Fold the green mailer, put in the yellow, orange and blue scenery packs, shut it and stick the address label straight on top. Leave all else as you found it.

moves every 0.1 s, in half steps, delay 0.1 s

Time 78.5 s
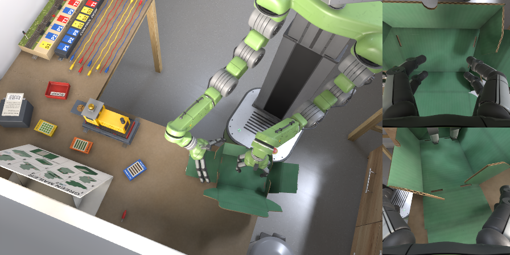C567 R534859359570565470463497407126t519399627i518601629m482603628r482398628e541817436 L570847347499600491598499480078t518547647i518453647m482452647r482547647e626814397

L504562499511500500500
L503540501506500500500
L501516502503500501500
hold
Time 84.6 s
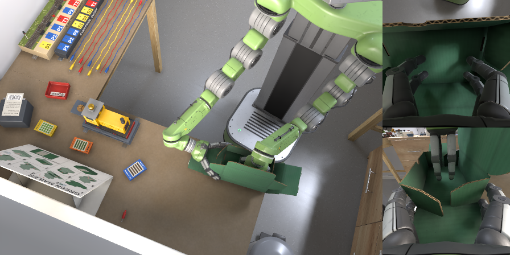C567 R542857359590528466465500406126t518421644i518581643m482578644r482425646e537816434 L572857348499600498594500465079t518547647i518452647m482453646r482546647e629818397

L516404498483500511500
L531412493486500514500
L561434480494502519500
L585456471501502525500
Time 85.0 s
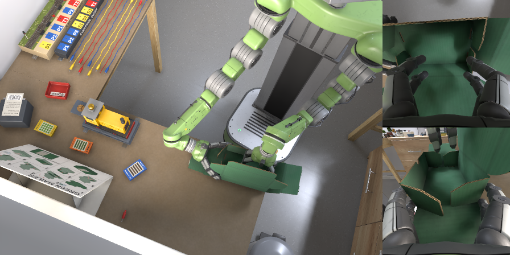C567 R542857359590528466465500406126t518421644i518581643m482577645r482425646e537816434 L575836347491598484594503465079t518547647i518452647m482453646r482547647e632812400

L600468464506502528500
L602472463508502527500
L601484462512504528500
L601498462516504528500
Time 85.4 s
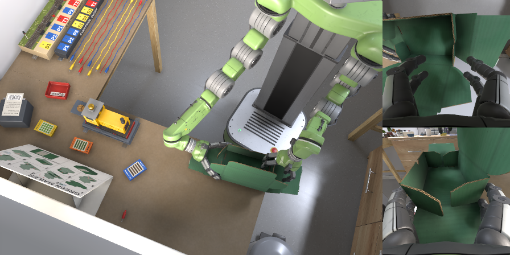C567 R542857359590528466465500406126t518421644i518581643m482577645r482425646e536816434 L593828340472595486591521464079t518547647i518452647m482453646r482547647e646813401

L602512459523506528500
L600520458525506527500
L600526458525506529500
L594532460523506530500
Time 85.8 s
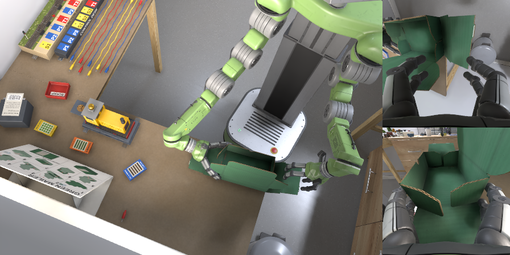C567 R542857359590528466465500406126t518421644i518581643m482577645r482425646e536816434 L611828333455589499584542464079t518547647i518452647m482453646r482547647e657810397

L576552470519504534500
L556574480513500536500
L537592491507498538500e530558495
L524596496501498538500e524558502
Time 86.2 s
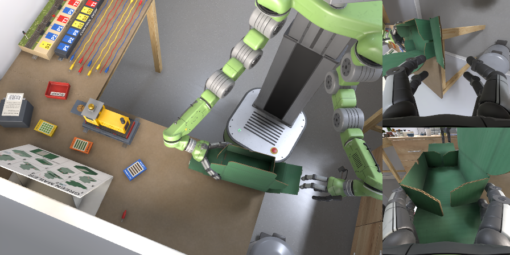C567 R542857359590528466465500406126t518421644i518581643m482577645r482424646e536816434 L627837326436576514570565470079t518547647i518452647m482453646r482547647e665811391

Re497492497 L518600498498496537500e520560503
Re496484495 L516590498500496534500e518556498
L511558500499496522500
L505522502499498509500
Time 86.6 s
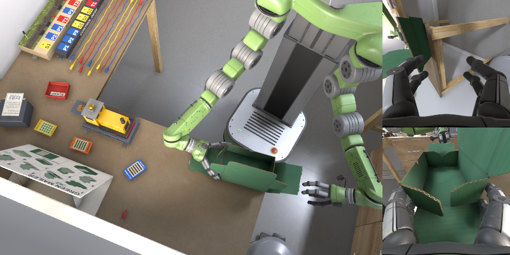C567 R542857359590528466465500406126t518421644i518581643m482577645r482424646e536816433 L632858324416553515548583473079t518547647i518452647m482453646r482547647e670823391

hold
L499498503
hold
hold
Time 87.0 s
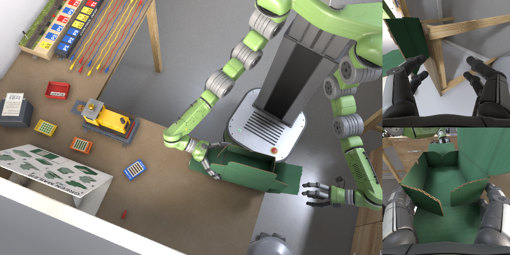C567 R542857359590528466465500406126t518421644i518581643m482577645r482424646e536816433 L633861324414549514545585473079t518547647i518452647m482453646r482547647e671825391

hold
R501498504
hold
hold
R499498504
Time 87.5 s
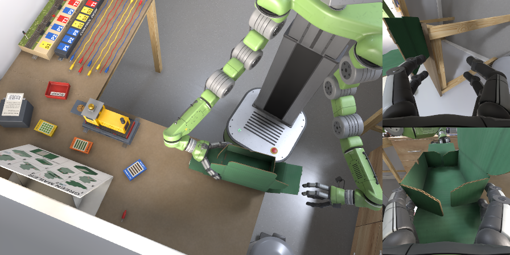C567 R543857359590528466465500406126t518421644i518581643m482577645r482424646e536816434 L633861324414549514545585473079t518547647i518452647m482453646r482547647e671825391

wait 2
Rt500501500i500499500m500499500 L487502524501502504500
Rt500499500i500499500m500499500 L473504542503504508500
Rt500499499i500501499m500501499r500499499 L460496542505506507500
R501496502t500498499i500502499m500502499r500498499 L456480531505506502500
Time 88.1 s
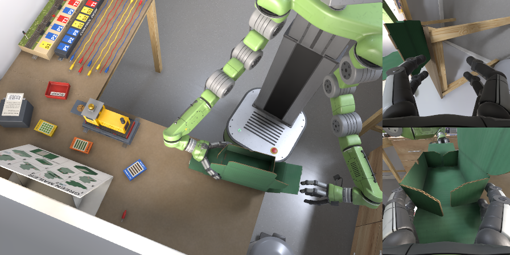C567 R542857359590528467465500406126t518421644i518581643m482577645r482424646e536816434 L631862327414548515543586473079t518547647i518452647m482453646r482547647e670826394

Rt500498499i500503499m500503499r500497499 L457466517506506498500
Rt500498498i500503498m500503498r500496498 L458456509504504494500
Rt500493494i500507494m500509494r500490493 L459450504503502490500
R503498501t500492493i500508493r500490493 L459450504500500489500
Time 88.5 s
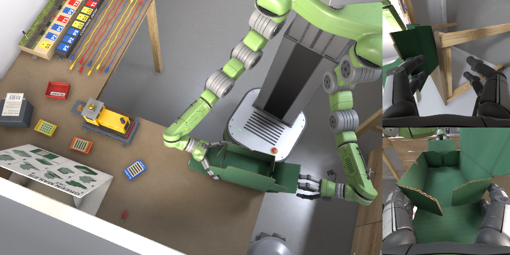C567 R542857359590528467465500406126t518417642i518585640m482580643r482421644e536815434 L621856332414548520542587475079t518547647i518452647m482453646r482547647e667824396

R503498503500498500500t500493495i500507494 L457454505499496485500
R503498503t500496497m500503498 L453456504497494486500
R503496501t500499499 L449462506495492487500
R503498501500498500500t500501500i500500499m500498501r500502501 L444468505493490488500m500499500
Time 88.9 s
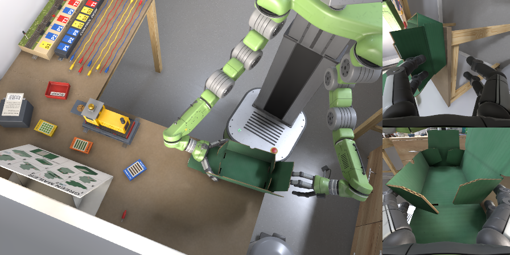C567 R543857359590528467466500406126t518409635i518592634m482588638r482412638e536815433 L614848332418555519550583476079t518547647i518452647m482453646r482547647e663821398

R503498501t500506504i500494504m500492504r500508504 L443476506492486490500
Rt500510507i500488507m500486507r500514507 L444482505492486495500
Rt500512507i500483508m500484507r500517507 L464490507
Rt500508504
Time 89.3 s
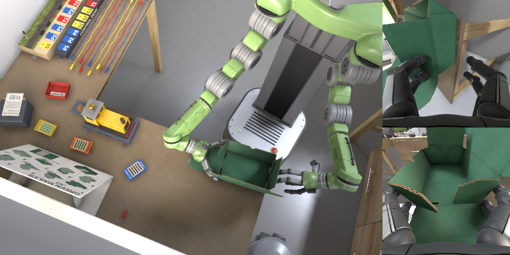C567 R543857358591528468467501406126t518411636i518591635m482583640r482416640e536815432 L602842333422562510559577476078t518547647i518453647m482453646r482547647e660822402

Rt500507504i500489506m500491504r500508504 L498500501498498501500
Rt500502501i500496503m500496502r500504502 L502500499
Rt500499500i500501500m500499501r500502501
Rt500498499i500502499m500500501r500499500 Li500497499
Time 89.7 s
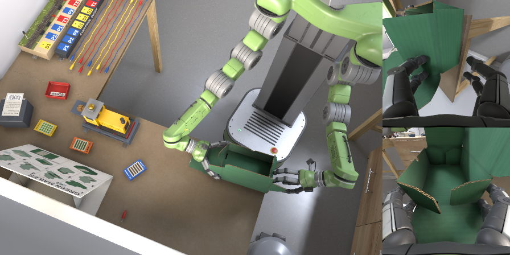C567 R543856359590528468466501406126t518419641i518581641m482576644r482425645e536815433 L599842333422562506560577476076t518547647i518454647m482453646r482547647e660823403

Ri500503499m500501500r500498500
Ri500501500m500502499r500496498
Rm500503498r500496498
Rt500499500i500499500
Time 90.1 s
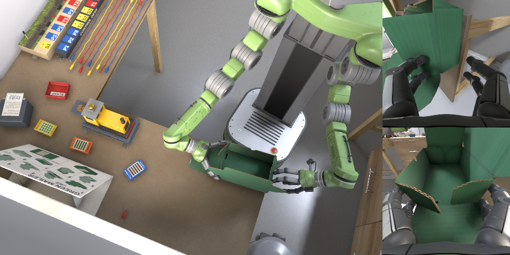C567 R543856359591528468466500406126t518416640i518585639m482578644r482423644e536815433 L599842333422562506560577476077t518547647i518453646m482453646r482547647e660823403

Rr500498499 Li500498501
Ri500500501r500498499
Ri500500501m500501500
hold
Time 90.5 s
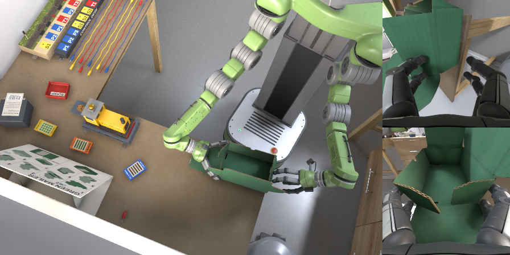C567 R543857359591528468467500406126t518414639i518586639m482581642r482420643e536815432 L599842333422562506560577476078t518547647i518453646m482453646r482547647e660823403

Ri500499500
Rt500503501i500496502m500498501r500502501
R504498501t500511505i500483507m500484506r500515506 L497504497500502500500
R506500500t500521508i500467511m500468509r500532509 L494508494497504499500
R508500499t500530509i500453510m500455507r500545507 L483508495493500498500
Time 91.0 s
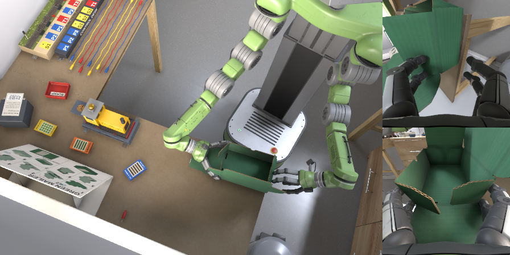C567 R543856358591528468466500406126t518420642i518581641m482576644r482425645e536815432 L599842332422562507559577475078t518547647i518453647m482453646r482547647e660823402

R508500499t500522505i500462507r500543505 L473504501490492495500
Rt500511503i500473506m500472505r500531506 L466508506487486494500
Rt500503501i500486504m500485504r500518505 L464516511488482496500
Rt500498499i500494502m500493502r500510503 L466524512489480498500
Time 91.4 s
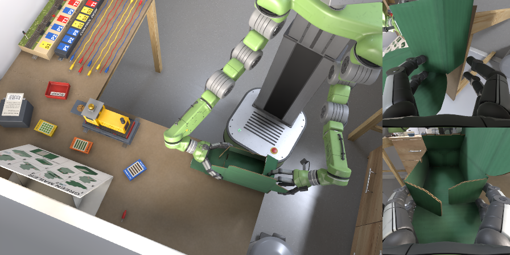C567 R544857358590528467466500406126t518427645i518576644m482572646r482426645e537815433 L593844332424565498563573473078t518547647i518453647m482453646r482547647e658825404

Rt500495498i500499501m500498501r500506502 L471526515492482501500
Rt500494497i500502499m500501499r500503501 L484518510494488502500
Ri500503498m500502499r500501500 L495508504
Rt500503503i500496503m500501501r500501501 Li500501500
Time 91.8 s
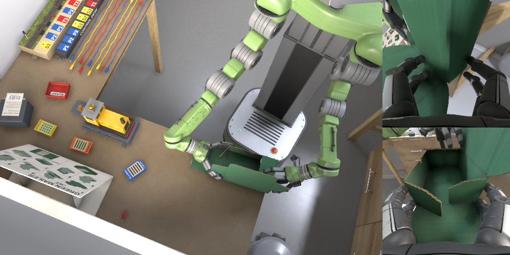C567 R544857358590528468466500406126t518422643i518578643m482574645r482425645e537815433 L589848334424564488565572476080t518547647i518451647m482453646r482547647e659829412

Rt500504504i500496504m500502501r500499501 Li500502500
hold
Rt500505503i500494504 L501498502499500498500i500502500
Li500502500
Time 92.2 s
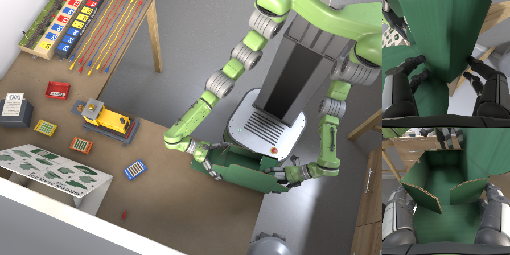C567 R544857358591528468467500406126t518420644i518580644m482577645r482423645e537815432 L589848334424564487565572476079t518547647i518451646m482453646r482547647e659829412

Rt501505503i500493504 Li500502500
Rt501505502i500492503 Li500502500
Ri500492503 L501500502
Ri500492503
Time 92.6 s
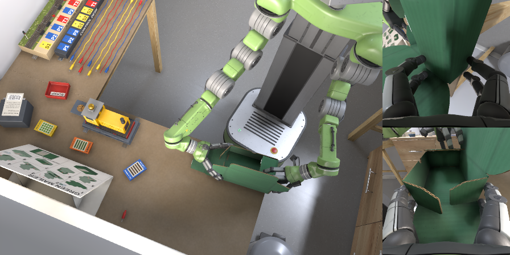C567 R544857358591528468467500406126t518423645i518579645m482577645r482423645e537815432 L589848334425564487565572476079t518547647i518452646m482453646r482547647e659829412

Rt500504501i500492503 Li500502501
hold
Ri500491503 L501500502500498500500m500504500r500497499
L503498501495490498500i500501500m500505500r500496500
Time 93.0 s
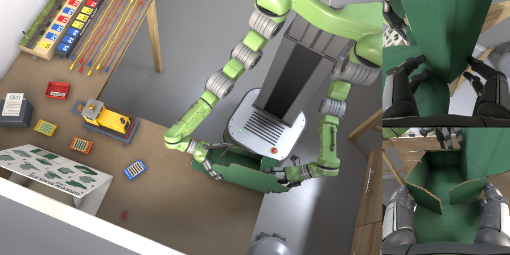C567 R544857358591528468466500406126t518424645i518578645m482577645r482423645e537815432 L589848334425564487565572476078t518547647i518453647m482453646r482547647e659829412

L504496501490484495500i500500499m500505500r500495500
L503498503487484494500m500505500r500495500
L501500504485488493500t500501500i500501500m500505500r500495500
Ri500491503 L499502504485490493500m500505500r500495500
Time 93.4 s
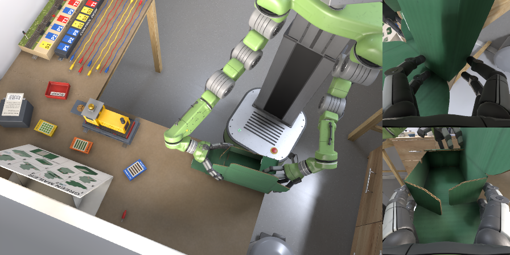C567 R544857358590528468466500406126t518424645i518577645m482577645r482423645e537815432 L589848334428566476570568478079t518547647i518452646m482459646r482541647e660830417

Rt500502501 L499504504486490490500i500501501m500505500r500495500
L499504504484490486500m500505500r500495500
L498504505482490485500m500505500r500495500
L498504505481492483500m500505500r500495500
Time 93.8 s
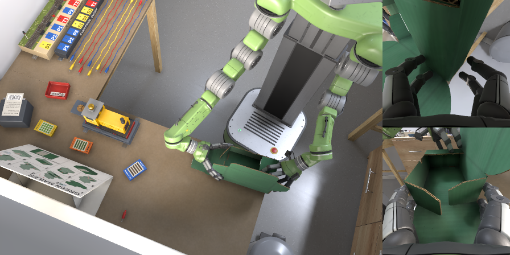C567 R544857358590528468466500406126t518423645i518577645m482577645r482423645e537815432 L589849334435567464576560476081t518548647i518451646m482465646r482535647e661831422

L498506505480492480500i500501500m500505500r500495500
Rt501502500 L498508505479492478500m500505500r500495500
L498510507479492476500m500505500r500495500
L500510506478494474500m500505500r500495500
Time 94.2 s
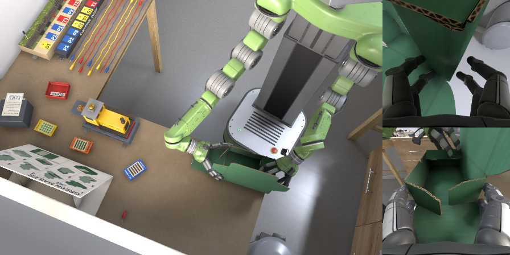C567 R544857358590528468466500406126t518423645i518576645m482577645r482423645e537815432 L589850334446570453584547473080t518548647i518452646m482470647r482530647e662833425

L499510504477494472500m500505500r500495500
Ri500493503 L501510504479496471500m500505500r500495500
L501510504480498475500m500505500r500495500
Rt500502501 L504512501483498476500m500499500r500495500
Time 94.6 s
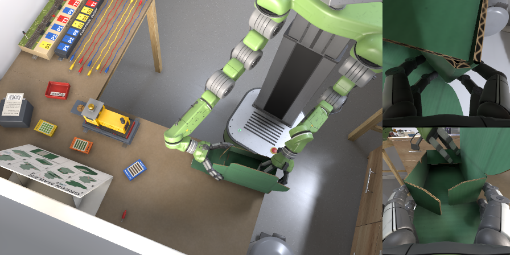C567 R544857358590528468466500406126t519423645i518576645m482577645r482423645e537815433 L589852335463570439593524470080t518548647i518452646m482476647r482523647e663834426

L504512501487498477500m500499500r500495500
L507512502490498478500t500492500i500511500m500510497r500491497
Rt499502501 L506512500491500482500
L506510500493500486500t500492500i500511500m500512497r500491497
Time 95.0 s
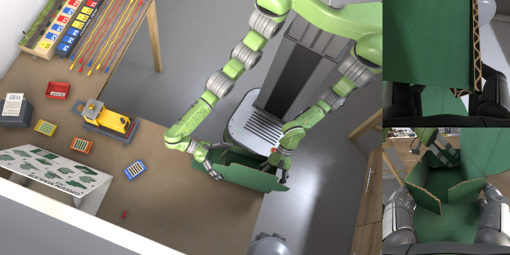C567 R544857358590528468466500406126t519423645i518576645m482577645r482423645e537815433 L590854335474569432595507470071t518544647i518457646m482477646r482519646e662834426

L508506499497500491500t500495499i500508499m500511497r500492497
Ri500494503 L508504499t500496499i500507499m500511497r500491497
Rr500501500 L508502499499500498500t500496500i500506500m500511497r500490497
Lt500497500i500505500m500511496r500490497
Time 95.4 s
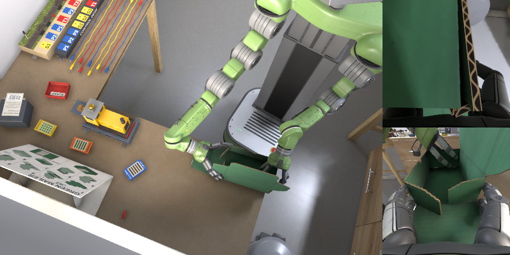C567 R544857358591528468466500406126t518423645i518576645m482577645r482423645e537815432 L591855334478568430595500470055t518537646i518466646m482482645r482516645e662835425

Lt500497500i500505500m500512496r500490497
Rt500503502 L503500501t500497499i500505499m500513495r500489496
Rt500504502i500494502 Lt500496500i500505499m500513495r500489496
Lt500496500i500505499m500513495r500488495
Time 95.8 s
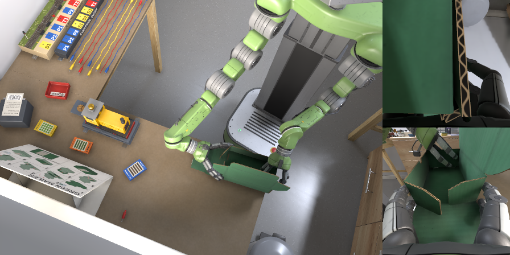C567 R544857358591528468466500406126t518423645i518576646m482577645r482423645e537815432 L592855334478568430595500470044t518533645i518473645m482486645r482512644e662835426

Lt500497499i500504499m500513494r500487494
Rt501504502 Lt500486496i500515495m500524491r500476491
Lt500486497i500515496m500524491r500475491
Li500512496m500523490r500475490
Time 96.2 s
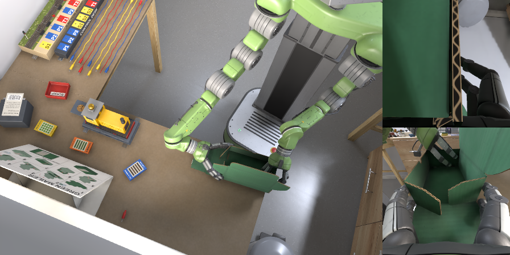C567 R544857358591528468467500406126t518423645i518576645m482577645r482423645e537815432 L592855334478568430595500470023t518522643i518483642m482490644r482510644e662835426

L501500502501500502500t500495499i500506498m500525487r500474487
Rt500504501i500495502 L500500500503500508500i500504498m500526486r500472486
L502500499504500511500t500498499i500505498m500527485r500471485
L504500499505502513500t500498499i500506498m500528484r500470484
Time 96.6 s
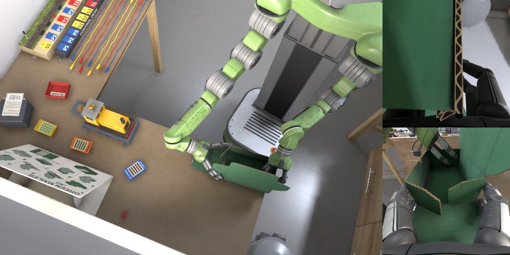C567 R544857358591528468467500406126t519423645i518576645m482577645r482423645e537815432 L592855334476568431595503470009t518515642i518490641m482491645r482510645e663835426

Rt500503501 L504500501505502513500t500497499i500507497m500529483r500470483
Rt500503501 L504500501505500515500t500497499i500507497m500530482r500469482
Ri500495501 L504500501505500515500i500508496m500532480r500468481
L504500501505500513500t500496498i500509496m500533479r500468480
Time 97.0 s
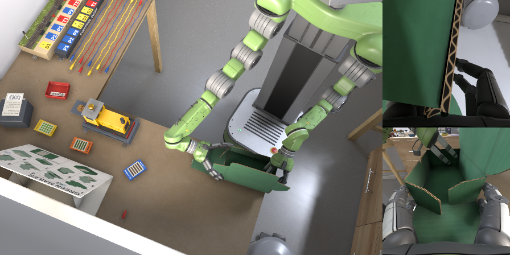C567 R544857358591528468467500406126t519423645i518577645m482577645r482423645e537815432 L592855334470568433595512470006t518513641i518491640m482490646r482509645e664835428

Rt500504502 L504500501504500511500t500495498m500535478r500467480
L503500501503500508500t500494497i500510495m500536476r500467479
Lt500493497i500511494m500538475r500466478
Rt499504502i500495502 L502500499m500539474
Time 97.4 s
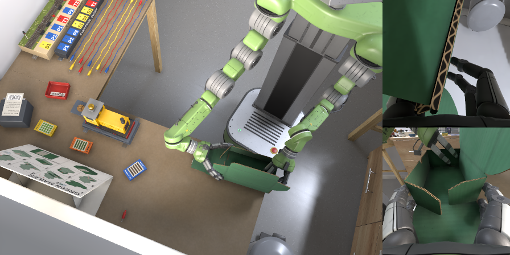C567 R544857358591528468467500406126t519424645i518576645m482577645r482423645e537815432 L592855334464567435593520470005t518513641i518492640m482489646r482508645e666835429

Lt500492496i500512493m500539473r500465477
L503502501499498496500t500495498i500507496m500535478r500469481
Rt500504501 L501506502493498488500t500499500i500502499m500530483r500474486
Ri500495503 L501510502488500479500t500503502i500498501m500526486r500478489
Rt500503501 L499514503485500476500t500504502i500497501m500524487r500480490
